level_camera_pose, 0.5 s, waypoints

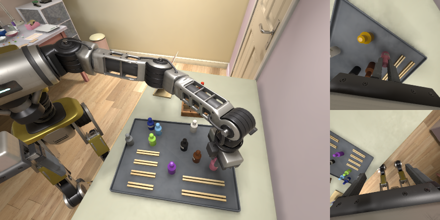R -268 293 69, 0 100 0, -79 0 -62, 110. L 152 497 203, 0 100 0, 19 0 -98, 15. Base. Camera 560, -3 75 66, 100 4 0
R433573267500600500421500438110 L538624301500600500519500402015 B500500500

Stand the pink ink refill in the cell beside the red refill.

L538619301500600500519500402000
